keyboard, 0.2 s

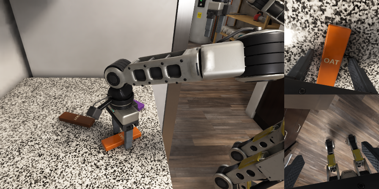R 323 175 841, 0 100 0, 67 0 74, 110. L -48 399 407, 0 100 0, -54 0 84, 66. Camera 416, 2 52 85, 100 -3 0

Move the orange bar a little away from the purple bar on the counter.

-
